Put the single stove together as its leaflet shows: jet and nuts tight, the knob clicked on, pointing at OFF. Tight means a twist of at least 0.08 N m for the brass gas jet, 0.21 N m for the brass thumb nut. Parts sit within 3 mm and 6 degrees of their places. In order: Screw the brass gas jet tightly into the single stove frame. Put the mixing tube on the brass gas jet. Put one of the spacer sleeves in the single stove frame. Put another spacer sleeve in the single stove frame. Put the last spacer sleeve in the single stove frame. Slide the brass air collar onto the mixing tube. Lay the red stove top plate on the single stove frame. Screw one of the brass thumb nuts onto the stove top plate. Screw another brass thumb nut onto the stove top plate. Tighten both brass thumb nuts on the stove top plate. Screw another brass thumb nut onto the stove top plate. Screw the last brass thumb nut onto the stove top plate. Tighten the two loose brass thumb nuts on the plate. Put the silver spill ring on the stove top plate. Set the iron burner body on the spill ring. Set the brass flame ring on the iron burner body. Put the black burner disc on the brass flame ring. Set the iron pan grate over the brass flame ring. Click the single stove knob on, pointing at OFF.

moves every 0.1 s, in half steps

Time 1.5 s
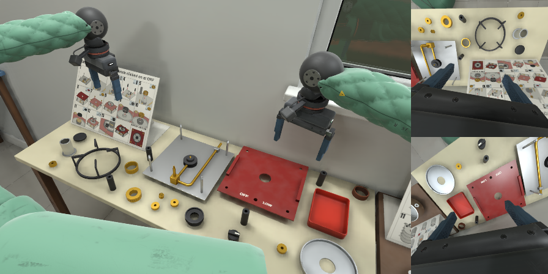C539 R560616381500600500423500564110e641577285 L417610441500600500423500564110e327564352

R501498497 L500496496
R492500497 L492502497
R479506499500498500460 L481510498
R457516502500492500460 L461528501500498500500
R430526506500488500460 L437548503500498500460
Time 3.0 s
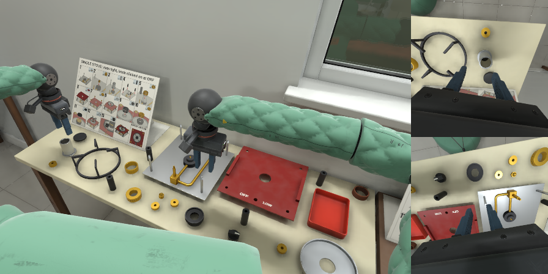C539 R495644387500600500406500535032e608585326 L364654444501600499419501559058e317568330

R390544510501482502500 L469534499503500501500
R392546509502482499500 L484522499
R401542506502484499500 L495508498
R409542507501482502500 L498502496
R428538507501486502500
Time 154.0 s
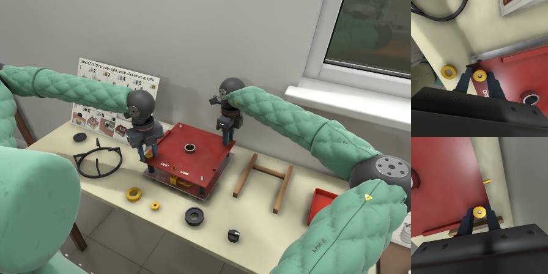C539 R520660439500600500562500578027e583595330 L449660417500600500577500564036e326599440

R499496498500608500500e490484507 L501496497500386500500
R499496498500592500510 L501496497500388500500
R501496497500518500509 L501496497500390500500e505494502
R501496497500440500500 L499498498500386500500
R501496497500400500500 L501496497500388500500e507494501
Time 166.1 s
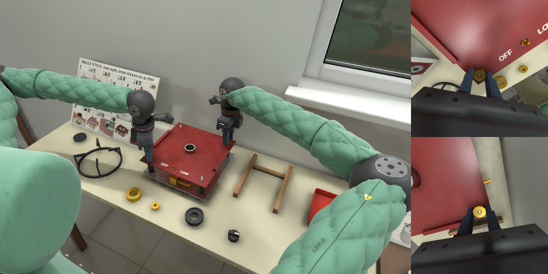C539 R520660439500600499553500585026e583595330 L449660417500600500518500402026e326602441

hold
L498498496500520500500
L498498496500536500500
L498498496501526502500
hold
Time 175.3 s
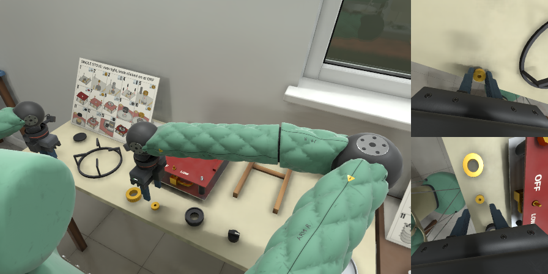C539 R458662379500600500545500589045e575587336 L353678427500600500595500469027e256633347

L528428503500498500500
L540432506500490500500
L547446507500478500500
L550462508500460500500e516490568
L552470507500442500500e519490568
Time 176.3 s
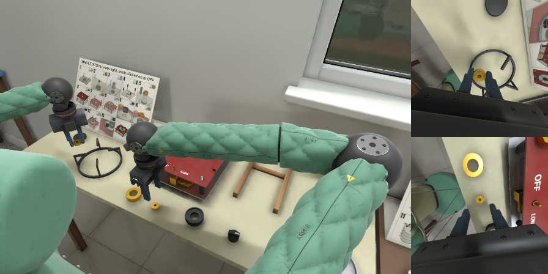C539 R458662379500600500545500589045e575587336 L381659432500600500588500547027e268626383

L580488511499432498500e550482589
L581490513500432500500e556484591
L582488515500430500500
L581490513500432500500
L583488512502430499500
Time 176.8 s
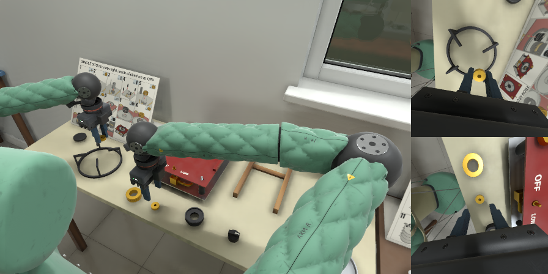C539 R458663379500600500545500589045e575586337 L402657437500600500543501590027e282620406

L583488512502430499500
L583488512500430500500
L581490513500432500500
L581490513502432499500
L583488512502430499500
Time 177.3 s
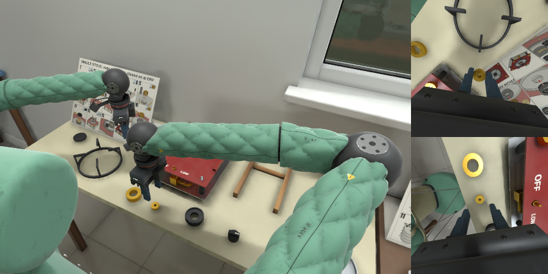C539 R458662379500600500545500589045e575586337 L427655442499600500474500597027e301615426

L580488511499432498500e579478556
L581488513499432498500e580480553
L579488514502430499500e578484549
L574490512502432499500e573488543
L570490513502430499500e573484539
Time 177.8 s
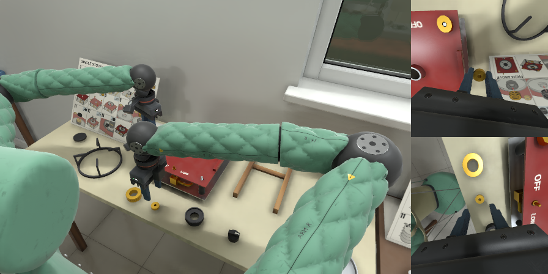C539 R458662379500600500545500589045e575586337 L446653445500600500425500567027e321610439

L563490512500432500500
L560490514502432499500
L558492515502440499500
L558492519501448497500
L562492533499456498500
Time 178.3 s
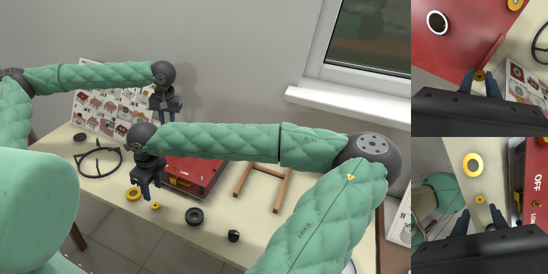C539 R458662379500600500545500589045e574586337 L464651451500600500401500511027e337607447

L561492545500462500500e568490523
L549500548502464499500e557490518
L532504545502468499500
L514508531502480499500
L506510513
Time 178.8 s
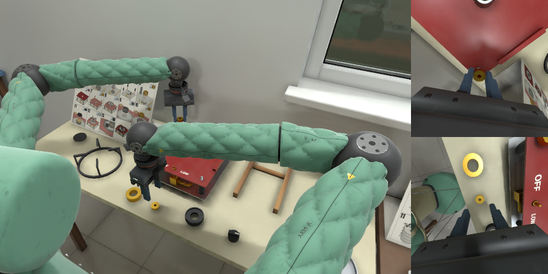C539 R458662379500600500545500589045e574586337 L473653463500600500401500484027e348605450

L503506501
L501500497
hold
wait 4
L501498497
L499502498
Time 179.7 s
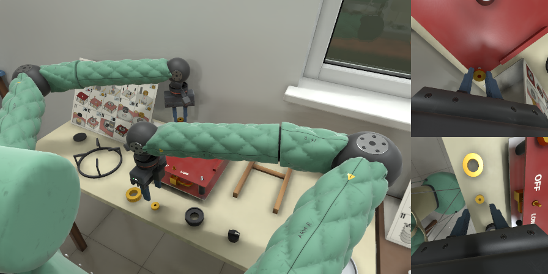C539 R458662379500600500545500589045e574586337 L474654463500600500401500485027e348606451

L499506498
L499508498
L499508498
L499506498
L499506498
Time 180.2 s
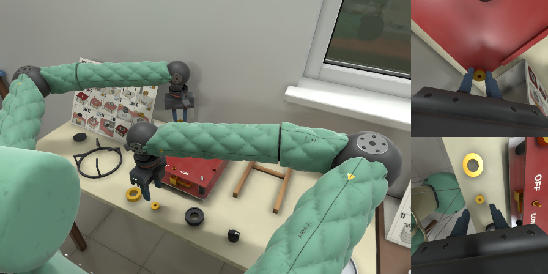C539 R458662379500600500545500589045e574586337 L473657463500600500401500485027e348607451

L501508497
L501508497
L501508497
L501504497
hold
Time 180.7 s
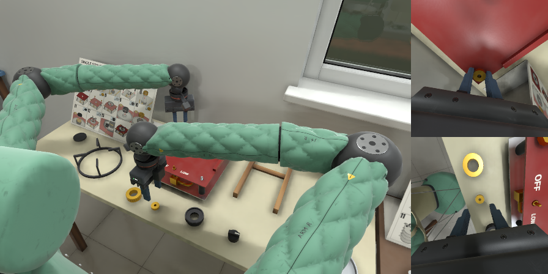C539 R458662379500600500545500589045e574586337 L473659463500600500401500485027e348608451

L499500498
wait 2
R499510498 L499500498500512500490
R499526498 L499500498500530500500
R500548500e499530512 L499500498500558500500e507504501
R500562500 L499500498500584500500
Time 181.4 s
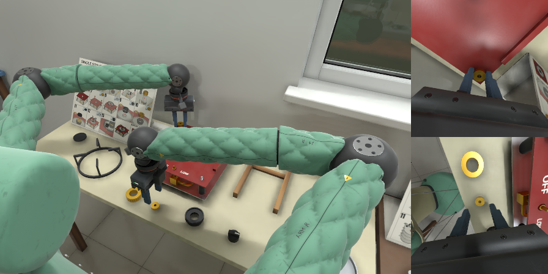C539 R458668380500600500545500589045e574589338 L473659463500600500400500507026e348608451

R499562498 L501500497500596500500
R501552497500502500500 L501500497500588500510e508506503
R501534497 L502498499500542500500
R501520497500500500477 L502498499500492500500
R499506498 L502494499500444500500
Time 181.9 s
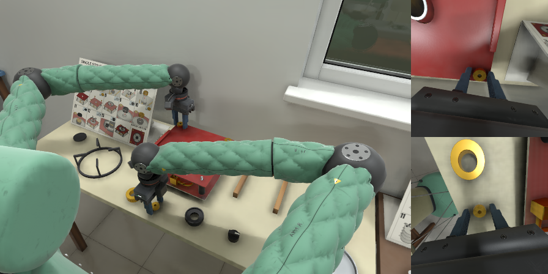C539 R458681380500600500546500589045e574596341 L473660463500600500416500554036e348609451

L499494498500420500500
L498496496500442500500e510498502
hold
hold
L501496497500500500500
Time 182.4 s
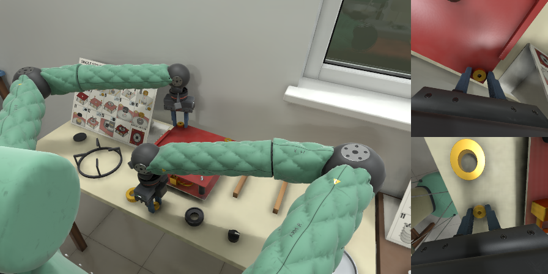C539 R458681380500600500546500589027e574597341 L473660463500600500402500518036e348608451

hold
hold
R501484497 L501496497500458500500
R501466497 L501496497500416500500
R509442500 L501496497501400502500e508500503
R517428503500498500500 L498498496501400502500
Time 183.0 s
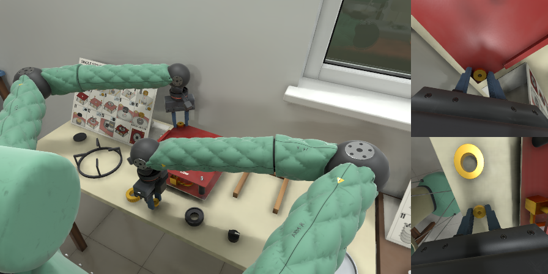C539 R458677380500600500546500589027e574593339 L473659463500600500402500478036e348608451

R525430506500490500500 L500496496502398499500e503498501
R529444506500478500500 L501496497502398499500
R529458506500458500500 L502496499500396500500
R526472508500442500500e517506483 L499498498500412500482e508498503
R526478508500434500500 L499496498500486500500
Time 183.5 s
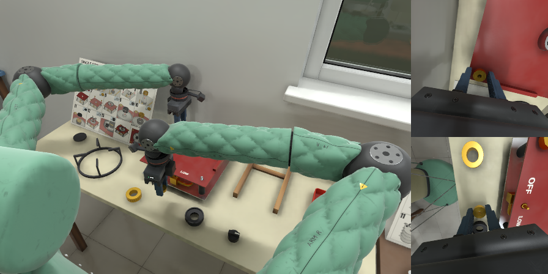C539 R466662382500600500518500598027e579588332 L473660463500600500466500406036e348607451

R528478507502434499500 L499494498500566500500
R532480507502434499500 L501496497500604500500e508506503
R533482509500432500500 L501496497500612500500
R535484508500432500500 L501496497500612500500
R537486509499432498500e518518483 L501494497500610500500e507508506
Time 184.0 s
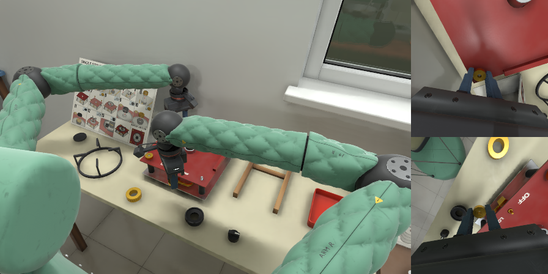C539 R474657385500600500456500590027e585592327 L473660463500600500408500462027e348608451

R538486511500434500500e517518483 L501494497500610500500
R536486512500434500500e518520483 L501494497500610500500
R537488509500432500500e517522483 L501494497500612500500
R535490508502432499500e514524487 L501494497500610500500
R532490507502432499500e516524486 L501494497500610500500
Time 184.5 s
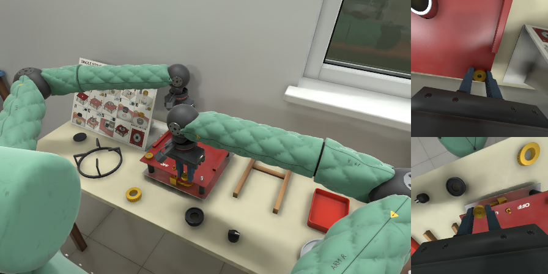C539 R484655389500600500412500547027e590596321 L473660463500600500419500559027e348609451

R529490506500432500500e509522491 L501494497500610500500
R528492507500432500500e509522491 L501494497500612500500
R525494506500436500500e508524494 L501494497500610500500
R530496508500450500500e509522491 L501494497500612500500
R533496509502470499500e508514489 L501494497500596500510
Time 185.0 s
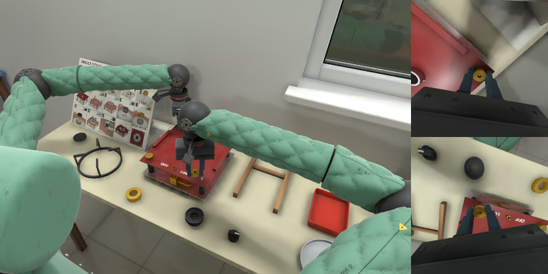C539 R492653391500600499400500491027e594600318 L473660463500600500507500600027e348610451

R528500507502486499500 L501494497500522500509
R517502503 L501494497500444500500
R509502500 L499498498500442500500
hold
L499498498500496500500
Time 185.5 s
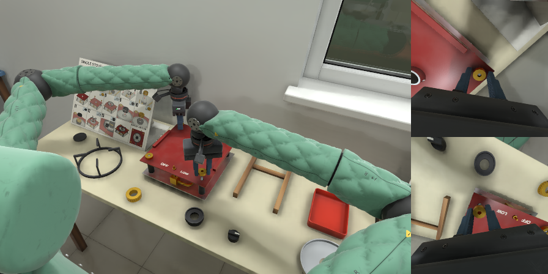C539 R496654393500600500401500485027e595601315 L473659463500600500497500600036e348610451

R498498496
hold
hold
hold
R499496498500498500500
hold
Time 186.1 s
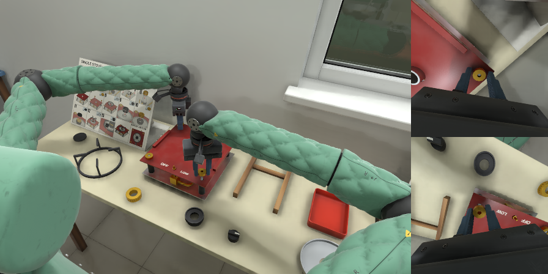C539 R496654393500600500401500485027e595601315 L473660463500600500496500600036e348610451

R501496497500500500500
hold
hold
hold
R499498498
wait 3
R500498496
R500502496
R499506498
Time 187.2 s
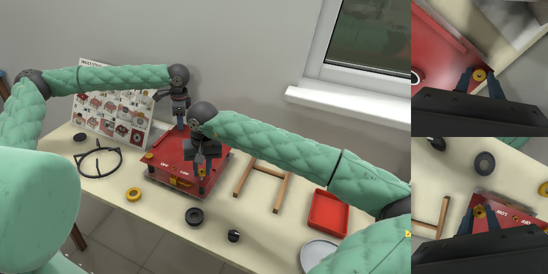C539 R496655393500600500401500485027e595601315 L473660463500600500496500600036e348610451

R499508498
R499508498
R501508497
R500508496
R500510496
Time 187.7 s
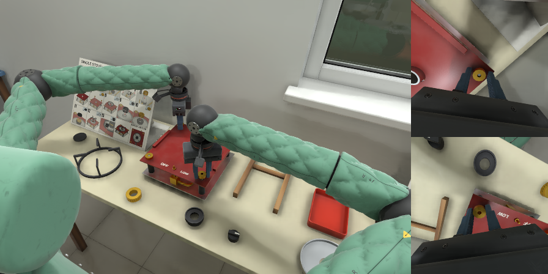C539 R496658393500600500401500485027e595603316 L473660463500600500496500600036e348610451

R499508498
R499508498
hold
R499500498
hold
hold
